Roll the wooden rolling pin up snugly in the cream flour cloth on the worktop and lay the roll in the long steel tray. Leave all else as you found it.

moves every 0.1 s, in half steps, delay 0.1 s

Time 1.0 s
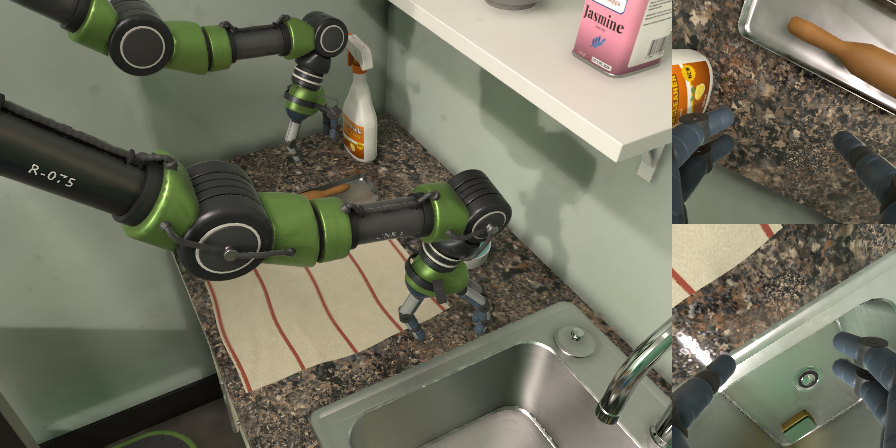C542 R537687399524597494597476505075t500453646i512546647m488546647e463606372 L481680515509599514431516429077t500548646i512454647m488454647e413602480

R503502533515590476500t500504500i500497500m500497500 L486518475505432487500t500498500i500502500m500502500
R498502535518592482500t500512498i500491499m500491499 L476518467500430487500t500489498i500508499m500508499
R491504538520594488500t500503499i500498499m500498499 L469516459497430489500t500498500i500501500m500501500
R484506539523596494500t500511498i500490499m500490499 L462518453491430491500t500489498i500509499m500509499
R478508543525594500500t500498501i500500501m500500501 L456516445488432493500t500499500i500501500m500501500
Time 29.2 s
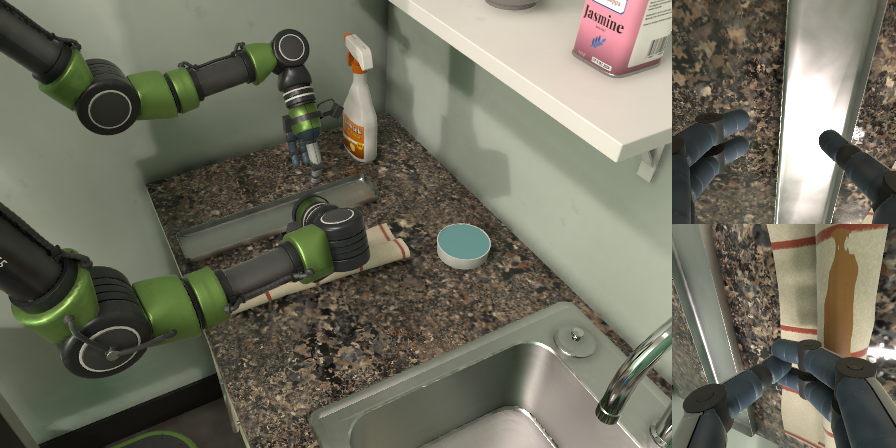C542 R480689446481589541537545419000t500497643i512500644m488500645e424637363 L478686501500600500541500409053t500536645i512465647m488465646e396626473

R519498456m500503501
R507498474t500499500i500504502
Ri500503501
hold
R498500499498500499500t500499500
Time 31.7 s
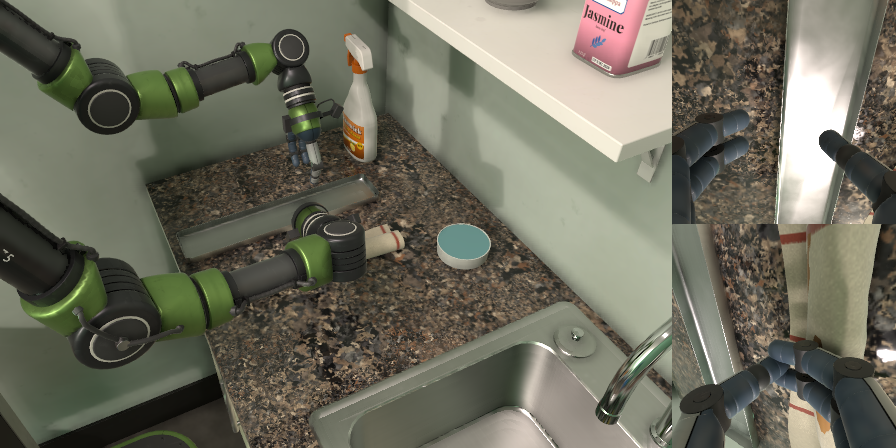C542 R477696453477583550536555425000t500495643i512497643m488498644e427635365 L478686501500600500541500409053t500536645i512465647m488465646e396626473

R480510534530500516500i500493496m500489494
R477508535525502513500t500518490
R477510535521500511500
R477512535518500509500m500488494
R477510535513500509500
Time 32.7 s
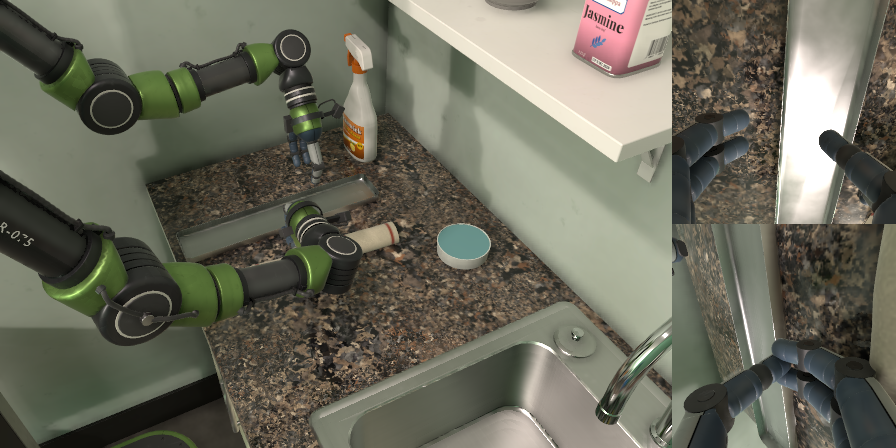C542 R471696467468568566529573439000t500497644i512500644m488499645e431633371 L478686502500600500541500409053t500536645i512465647m488465646e396626473

R507458474459500479500
R517474459455502479500
R530488439453502478500t500513493i500494497m500493496
R537496425453502478500t500508496i500498499m500497498
R537498425460500481500t500503498i500501500m500501499
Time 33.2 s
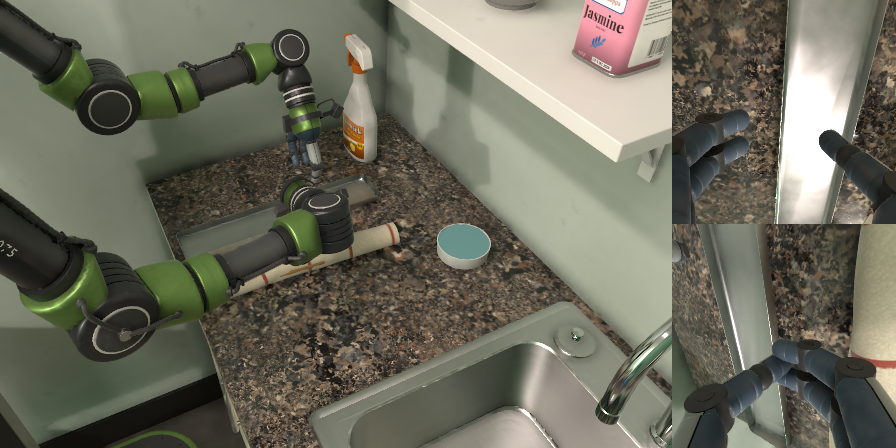C542 R472689461478586546537551423000t500497644i512500644m488499645e425636367 L478686501500600500541500409053t500536645i512465647m488465646e396626473

R528500433469500486500t500499500i500504502m500503501
R517498455
R509500475489500494500i500503501m500502501
hold
Rt500500499
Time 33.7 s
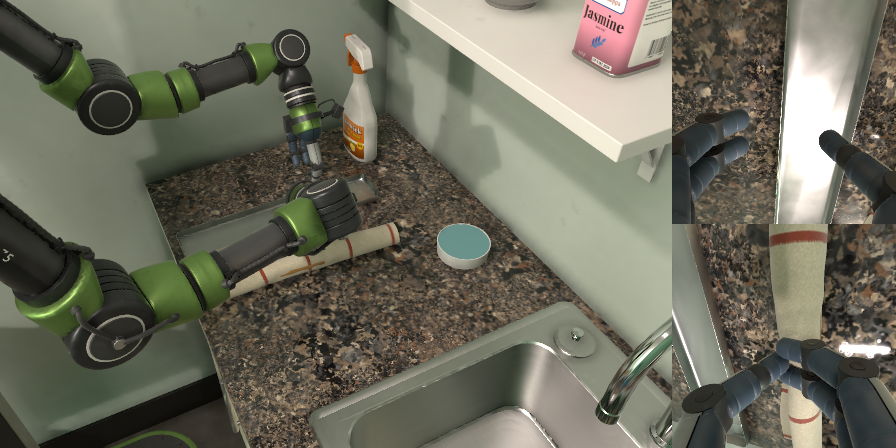C542 R478689450486595530540533415000t500495644i512503645m488502646e424636366 L478686501500600500541500409053t500536645i512465647m488465646e396626473

R498498499
hold
R498500499
R496512503
R495526506
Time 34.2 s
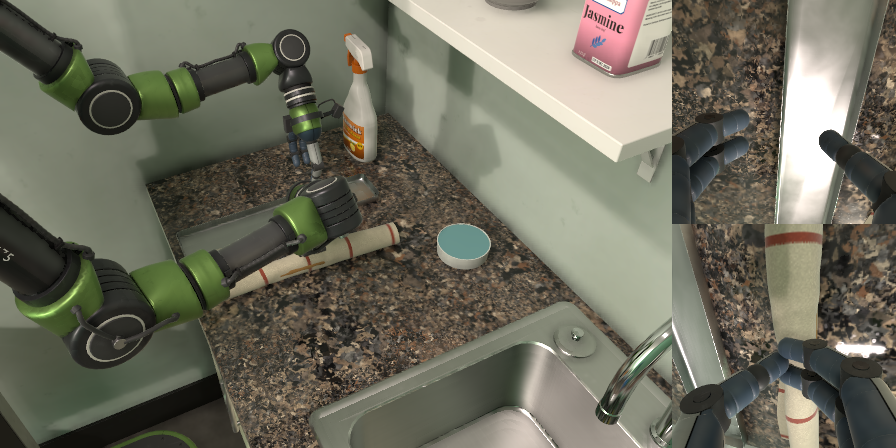C542 R478690449487595528541531414000t500495644i512504645m488502645e424636366 L478686502500600500541500409053t500536645i512465647m488465646e396626473

R494536508m500502500
R493536510502500501500t500499500
R488528519507500504500t500501500i500500501m500500501
R483520527514500507500t500508497i500496499m500495499
R480520534519500510500t500516492i500492497m500490496
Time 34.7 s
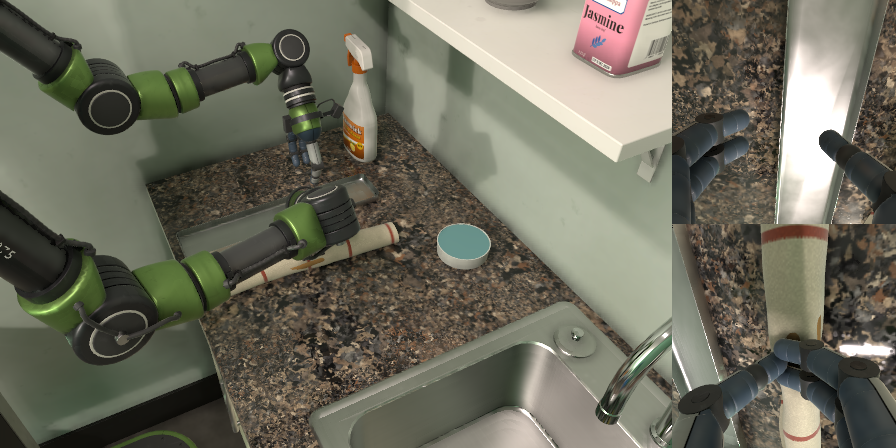C542 R477694452486594530540533415000t500493644i512501644m488499644e425636367 L478686501500600500541500409053t500536645i512465647m488465646e396626473

R478518538523500512500t500520489i500491495m500489494
R478516538527500514500m500490495
R479516536530500516500i500492496
R477520535534500518500t500518490m500490495
R476522537535500519500t500519490
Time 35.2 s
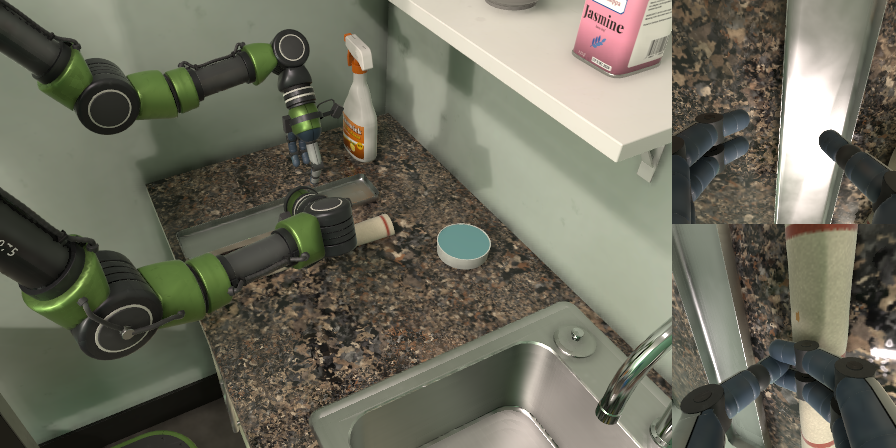C542 R474694460479587545538549421000t500495643i512497643m488497644e426635368 L478686501500600500541500409053t500536645i512465647m488465646e396626473

R477522535534500518500m500490495
R480520534532500517500t500519490
R480514534528500515500
R478510534527500514500i500493496
R475506534528500515500
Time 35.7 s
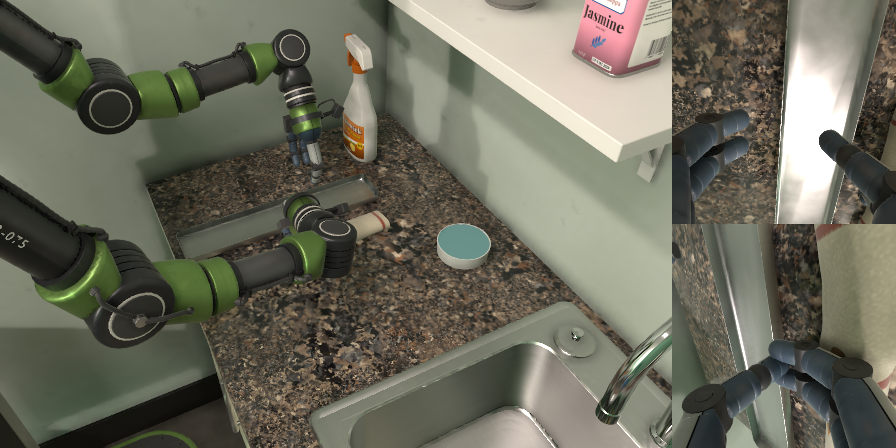C542 R471696467472574561532567433000t500496644i512498643m488498645e429633371 L478686501500600500541500409053t500536645i512465647m488465646e397626473

R474506536532500517500
R474506536530500516500
R476502533526500516500
R483490520513500509500
R490470506501500503500t500518490
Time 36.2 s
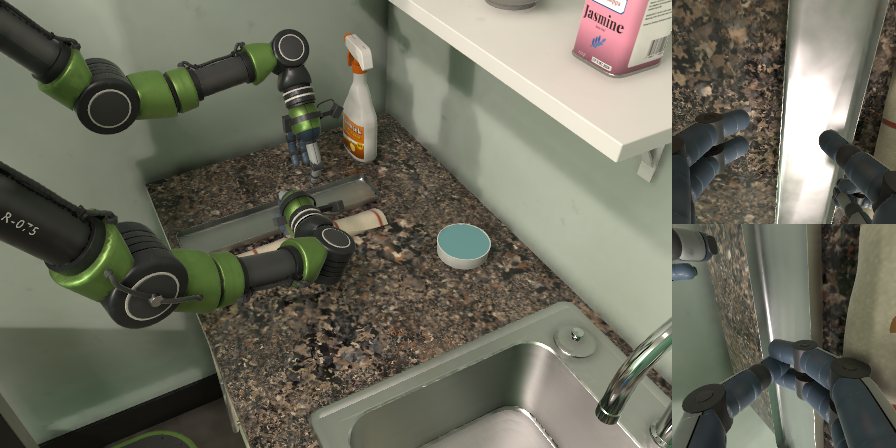C542 R467695475467562571527579444000t500496644i512498644m488498645e433631376 L478686502500600500541500409053t500536645i512465647m488465646e396626473

R496450495483500493500t500506496i500502499m500500498
R495444488471500487500t500484501i500517502m500516501
R492456480460500481500t500474502i500531503m500529502
R490472472457500478500t500470502m500534502 L497498496
R481486458454500476500t500479501i500523501m500525501 L505500491
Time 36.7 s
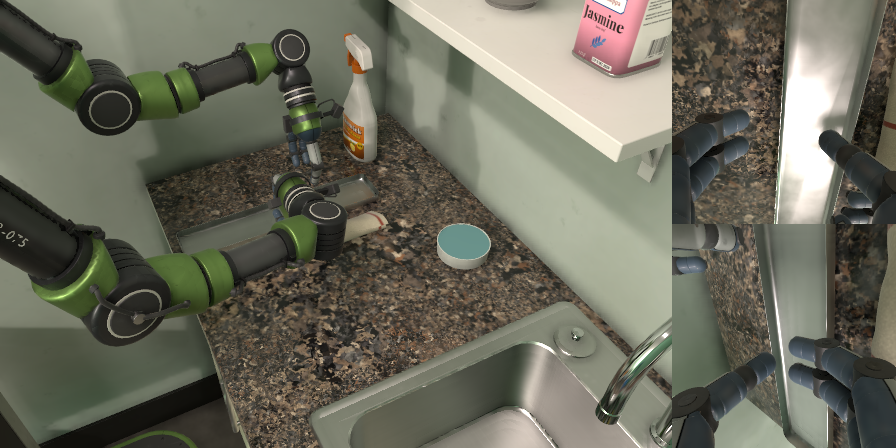C542 R466688474470573561532568434021t500480645i512518646m488516646e427634372 L478686501500600500541500409053t500536645i512465647m488465646e396626473

R471494444453502478500 L515502481
R458494430453502478500 L528502460
R447496420453502478500 L541500440
R443496416453500478500 L553500421
R441496415451500477500 L561500410500498500500
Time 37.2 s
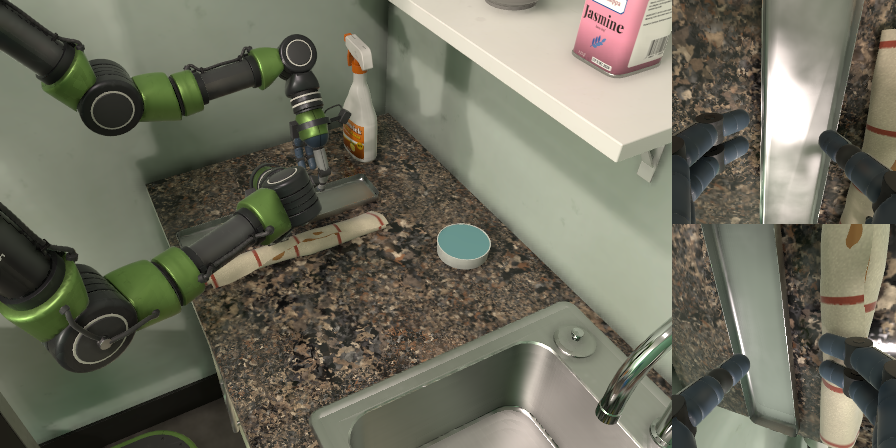C542 R459687462483592535539539417053t500464645i512535647m488535646e417638365 L482687496500600500541500409054t500536645i512465647m488465646e398625472

R445496419451500477500 L566502404
R449498428453500478500 L567502402
R459498445460500481500 L564504407
R469500459469500486500 L557502417
R481498476 L544502433
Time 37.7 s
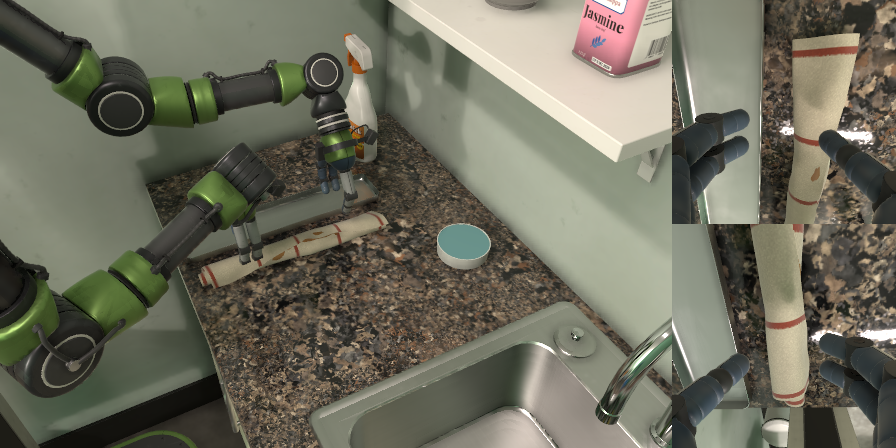C542 R450687448497600506543507410054t500464645i512535647m488535646e409640358 L495687478499600500542500409054t500536645i512465647m488465646e406622466

R489500487 L532500451
R494500495496500498500 L518498469
L508498484
hold
R498498499
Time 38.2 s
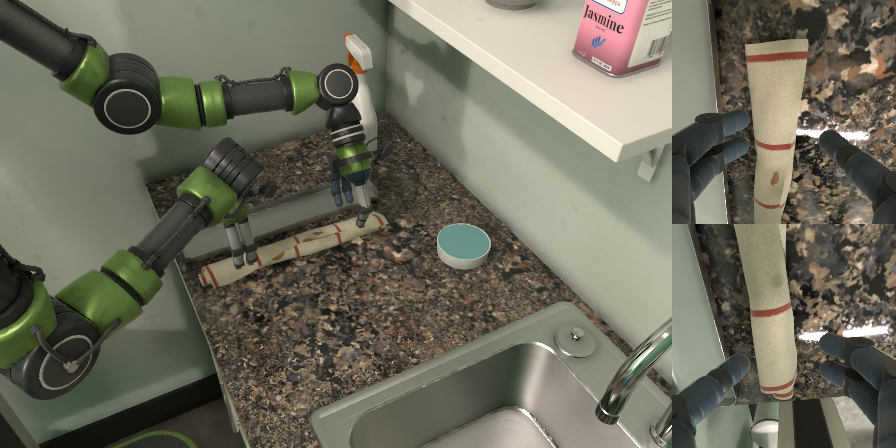C542 R449687445500600500543500410054t500464645i512535647m488535646e408640358 L500687470499600500542500409054t500536645i512465647m488465646e411619463

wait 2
R495502504 L496502503
R493508510 L494506508
R491514513500502500500 L492514511
R491522513 L492520511500502500500
R493536510 L494534508
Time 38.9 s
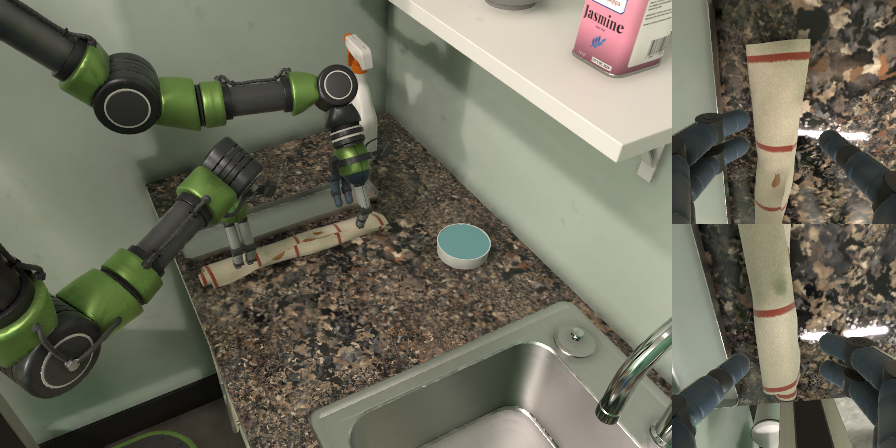C542 R448688446500600500543500410054t500464645i512535647m488535646e408640358 L500688471499600500542500409054t500536645i512465647m488465646e411619464

R495548506t500504500i500496500m500496500 L495546504t500496500i500504500m500504500
R497554501i500497500m500497500 L497552501i500503500m500503500
R498550499t500503500i500497500 L498550499t500497500i500503500
R498540499t500509500i500490500m500490500 L498540499t500491500i500510500m500509500
R498530499t500512500i500488500m500488500 L496530498t500488500i500512500m500512500
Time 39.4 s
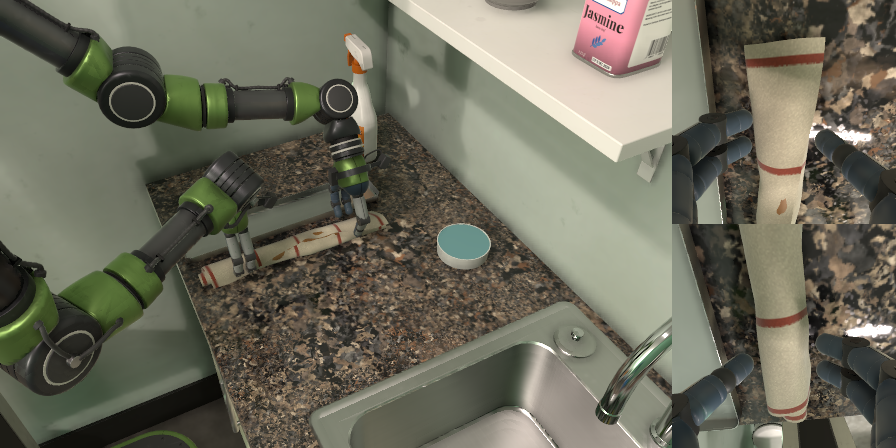C542 R447697448500600500542500409048t500468645i512533647m488533646e408640359 L500697472499600500541500409048t500533645i512468647m488468646e413616465

R498518499t500512500i500488500m500488500 L496516498501500498500t500488500i500512500m500512500
Rt500511500i500489500m500488500 Lt500489500i500511500m500512500
Rt500506498i500495499m500495499 L496502498t500495499i500505499m500504499
Rt500512496i500490497m500491497 Lt500488496i500510497m500509497
Rt500516493i500486495m500487495 Lt500484493i500513495m500512495
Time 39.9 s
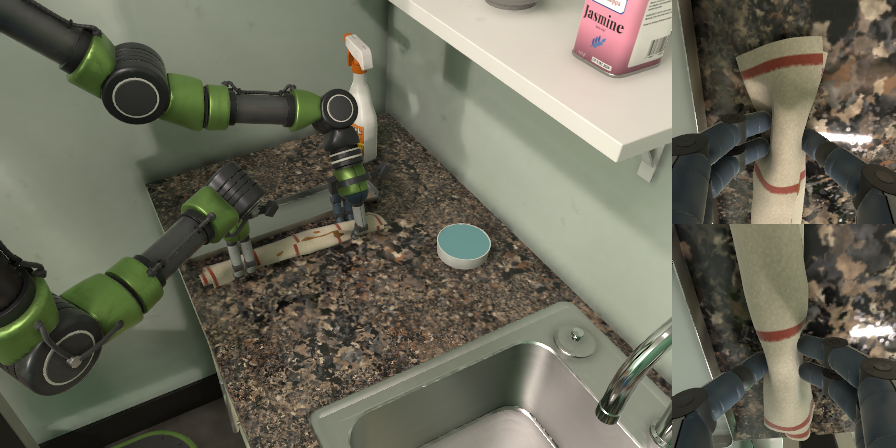C542 R447700448500600500542500409018t500482645i512518647m488518647e408640359 L500701472500600500541500409018t500518645i512483647m488482646e414615465

Rm500488496 Lm500511497
Ri500488496
hold
Rt500509497
Lt500489496
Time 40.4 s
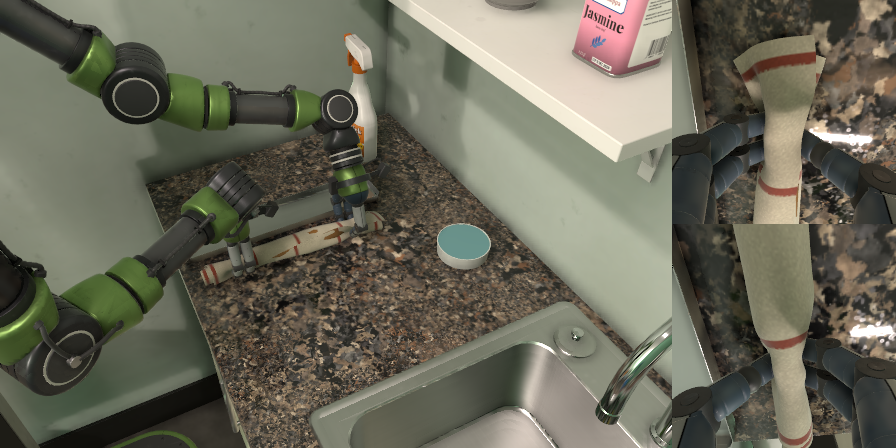C542 R447701448500600500542500409006t500490642i512513645m488513645e408640359 L500701472500600500542500409011t500513643i512484646m488486645e414615465

R497490501t500508497 L497490501
R496480503i500493498m500492498 L496478503t500493498i500508498m500506498
R495466506t500507498m500493498 L494464508t500494498i500507498m500505498
R493456510t500506498i500494498 L492454511t500495499
R490454515i500494498m500494498 L491452518t500497499i500505498m500504499
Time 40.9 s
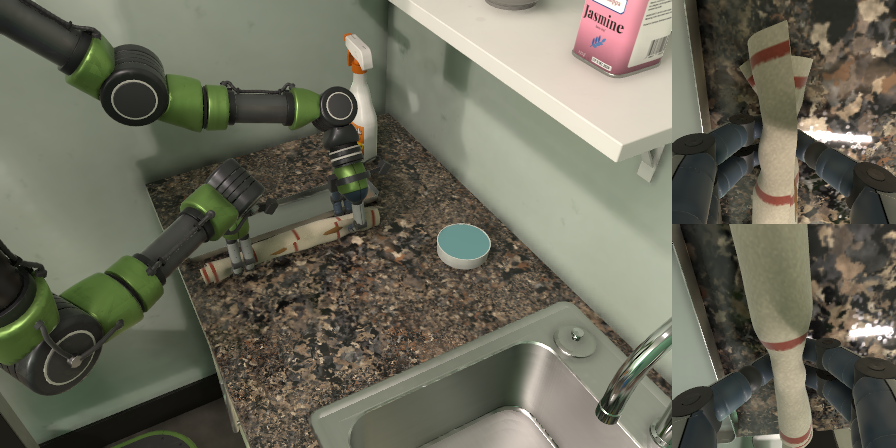C542 R447699448500600500542500409006t500490643i512513645m488513646e408640359 L499699473500600500541500409002t500509642i512489645m488489644e413616465

R489458521t500504499i500495499m500495499 L489456521t500498500i500503499m500502500
R485468533t500503499i500496499m500496499 L485466533500498500500t500500501i500502500m500501501
R479478543500498500500t500502500i500497499m500497499 L479478545t500501501i500501500m500500501
R473486560t500502500i500498499 L471488564t500501501m500499501
R467490571500498500500t500500501i500499500m500499500 L466492577500498500500i500501500
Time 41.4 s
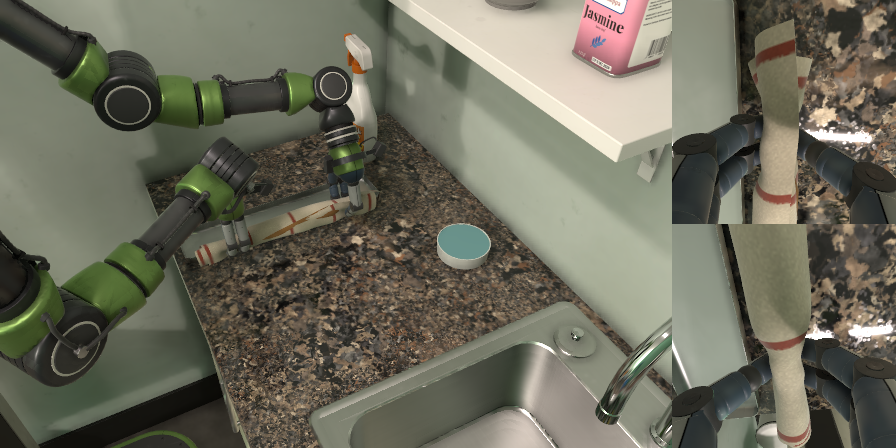C542 R445692453500600500542500409007t500489643i512513646m488513646e409639362 L497692478500600500542500409004t500510644i512489645m488489646e409619466

R467492575500498500500 L465494579t500501501i500500501
R468496569t500499500i500499500 L467494575500498500500m500499500
R475502557500498500500i500499500 L473500560
R480506542m500499500 L479504545502498501500
R484510530m500501500 L484510530
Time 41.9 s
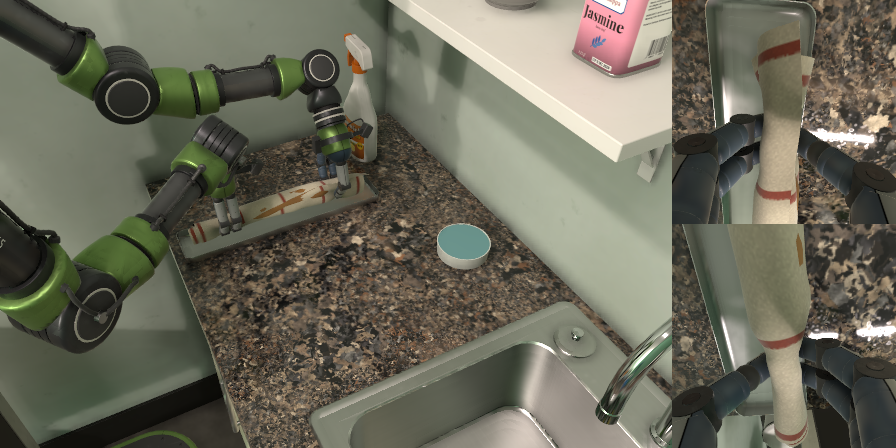C542 R440691465500600500543500410009t500487645i512513646m488513646e412637371 L492691491500600500543500410007t500512645i512488647m488488646e406620472

R490512519 L489512521
Rt500500501
R495504504i500500501 L495504504t500501500
hold
hold
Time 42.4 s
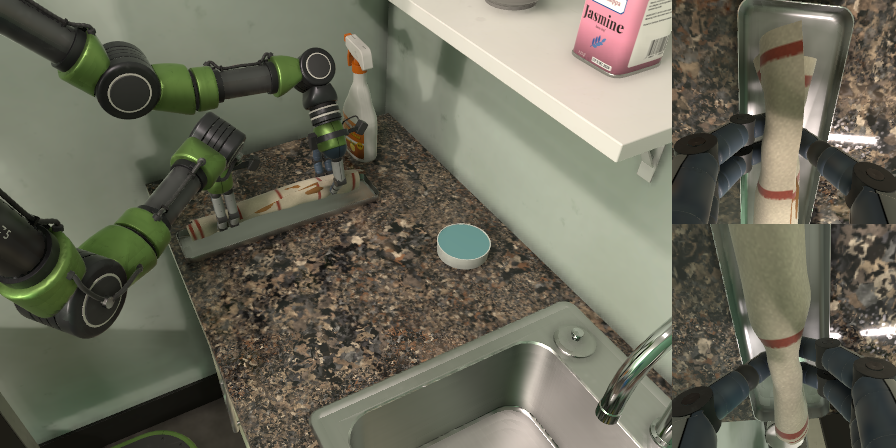C542 R438693471500600500544500410011t500486645i512513647m488514646e412636375 L490693497500600500544500410008t500513645i512488647m488487646e406619474

Ri500499499m500499500
R499498497 Lt500499500
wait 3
L498496495
hold
hold
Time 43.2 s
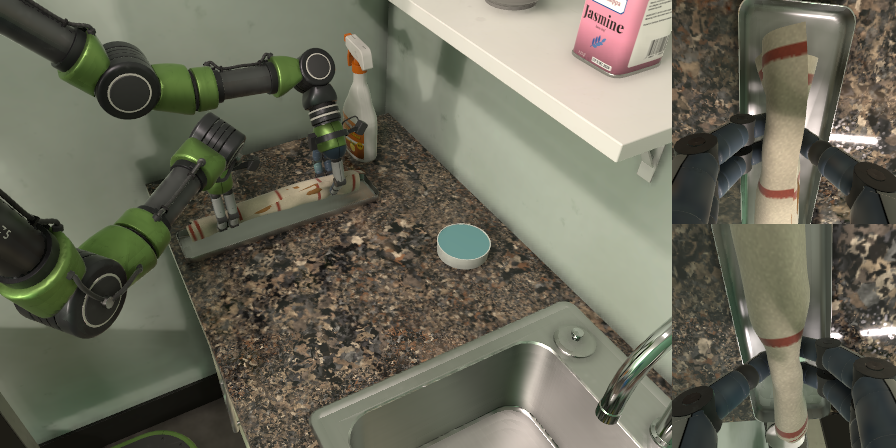C542 R438693471500600500544500410011t500486646i512514647m488514647e412636375 L490693497500600500544500410009t500514645i512488647m488487646e406619474

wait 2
R499508497 L499506497
R499516497 L498516499
R499526497 L498524499
R499528497 L498528499
R499528497 L499526497
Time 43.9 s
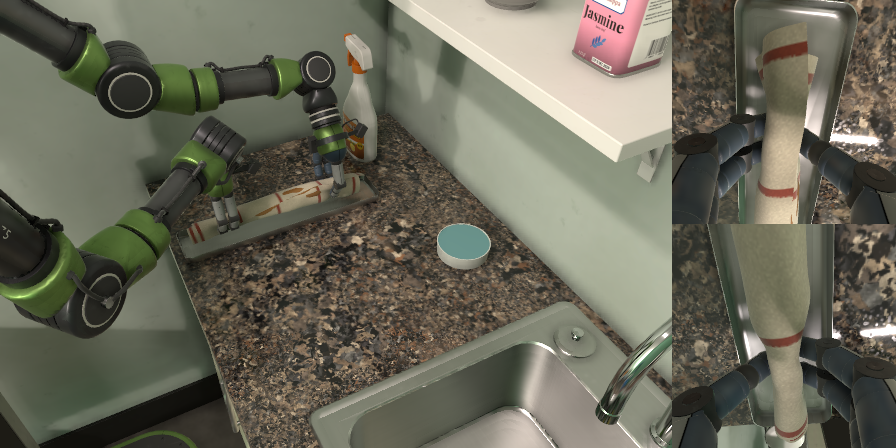C542 R438695471500600500544500410011t500486646i512514647m488514647e412636375 L490695497499600500544500410009t500514646i512488647m488487646e407618474

R499524497i500499500 L499522497i500500499
R499516497t500497500i500502500m500503500 L499516497t500503500i500496500m500497500
R497510496t500491500i500509500m500508500 Lt500510500i500490500m500491500
Rt500487500i500513500m500512500 Lt500514500i500486500m500487500
R497502496m500510500
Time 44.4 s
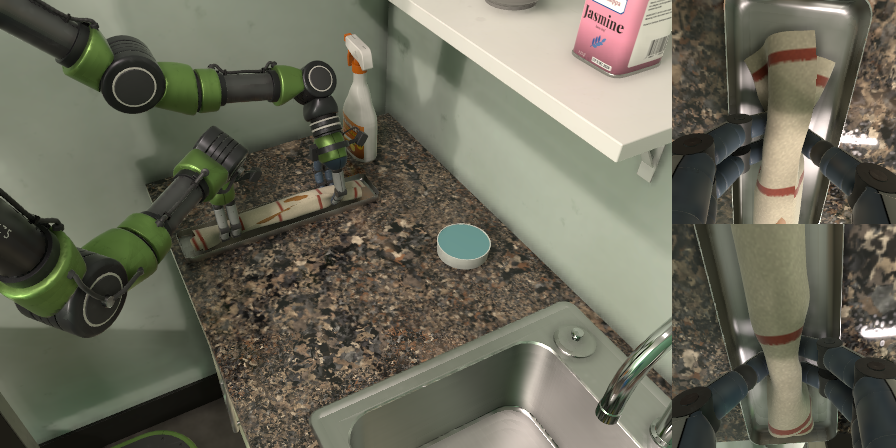C542 R438699471500600500544500410017t500483646i512516647m488517647e412636375 L490700497499600500544500410015t500517646i512484647m488484646e409617475

hold
L498500499m500497500
Li500498501m500497501
Ri500502500 Li500497501
Rm500502500
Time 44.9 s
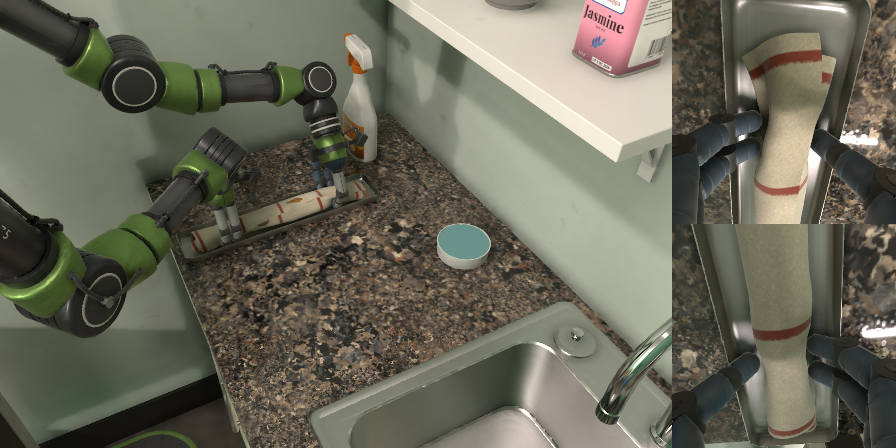C542 R438700471500600500544500410036t500472646i512526647m488526647e412636375 L490700497500600500544500410036t500528646i512475646m488475646e409617475

Lt500501500m500497500
Ri500502500 Li500497500
R498496499 L496494498
R499488497t500496499i500506500m500505500 L496488498t500505500i500493500m500493501
R499476497t500494499i500510500m500509500 L496476498t500509500i500489500m500489500
R499462497t500494500i500508500m500507500 L497462496t500509500i500489500m500489500
R499448497i500504500m500503500 L497448496t500508500i500491500m500491500
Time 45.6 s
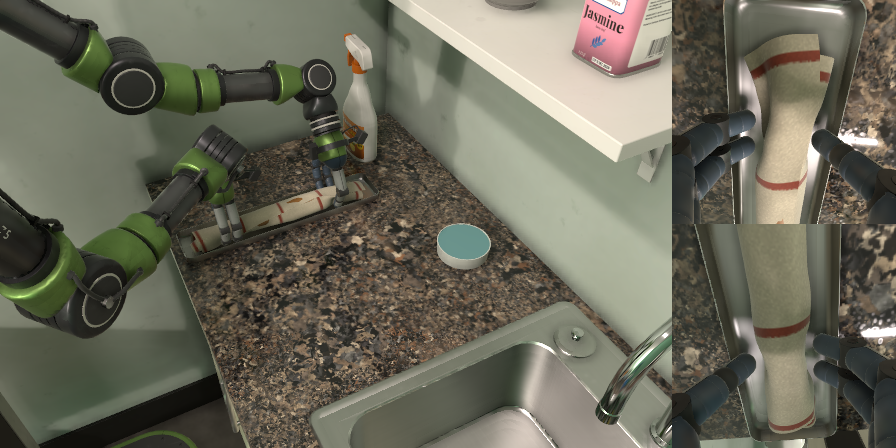C542 R438698471500600500544500410047t500468645i512532646m488532646e412636375 L490698497500600500544501410046t500532645i512468646m488468646e408617475

R499440497i500500501 L499438497i500497500m500497500
R505434487i500499500 L495434497t500499500i500503500m500502500
R514432473 L489432499t500497500m500504500
R528428451i500499500 L480428499i500504500m500504500
R540426433 L475426500
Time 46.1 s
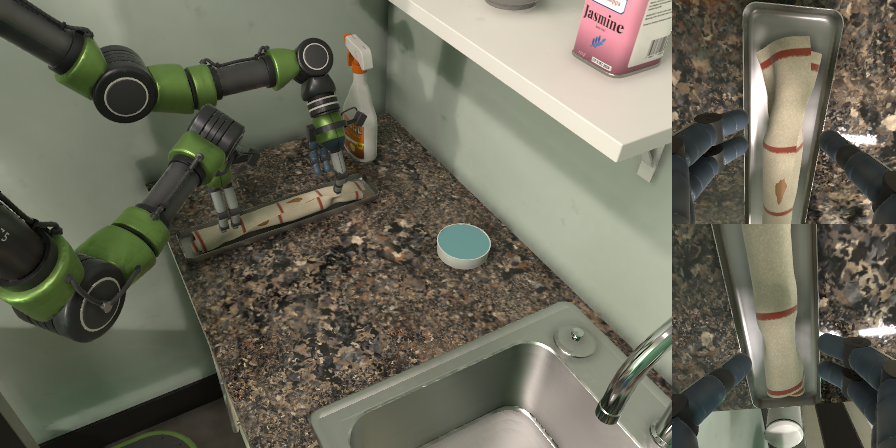C542 R439687469500600500544500410050t500466646i512533646m488534646e412637374 L489687497500600500544500410053t500536645i512465647m488465647e405620474

R547430419 L469428499
R547436414500498500500 L468434501
R542448425 L470448500
R532460440 L477460501
R520476463 L484476501
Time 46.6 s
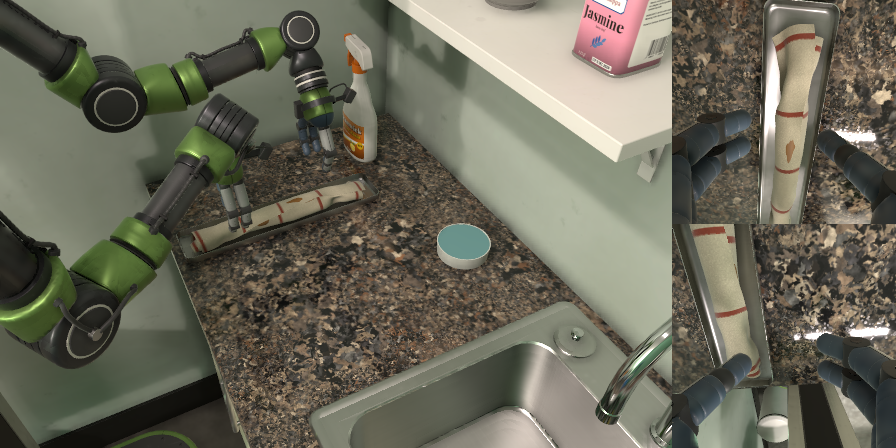C542 R447674455500600501544501410050t500466646i512533647m488534646e412638366 L484675497500600500544500410051t500535645i512467647m488467647e400624472

hold
hold
hold
hold
R499498497
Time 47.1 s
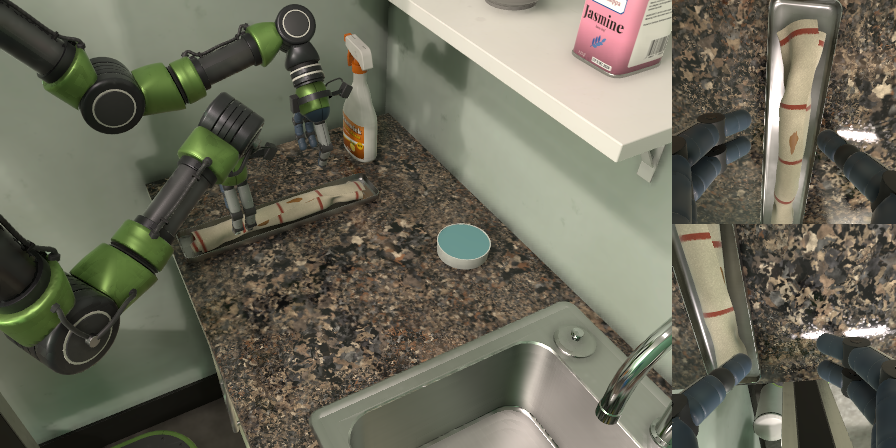C542 R449672451500600500544500410050t500466646i512533647m488534646e412639365 L482673497500600500544500410051t500535645i512467647m488467647e399625472

hold
hold
hold
hold
hold
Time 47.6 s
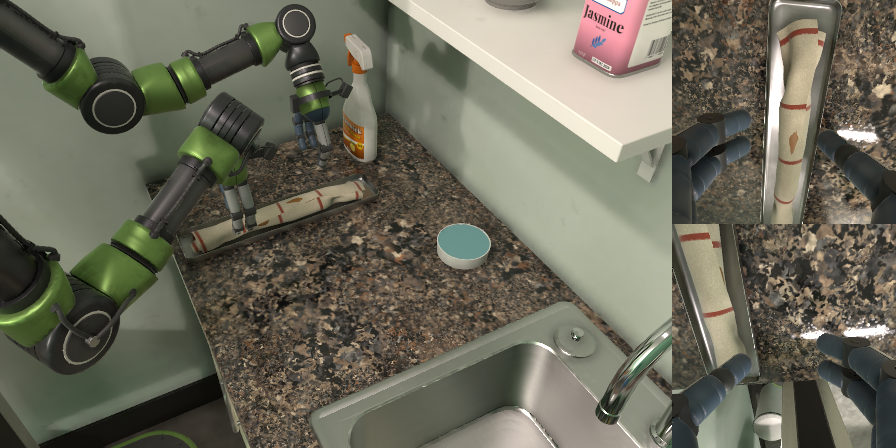C542 R449672451500600500544500410050t500466646i512533647m488534646e412639365 L483673497500600500544500410051t500535645i512467647m488467647e399625472

done
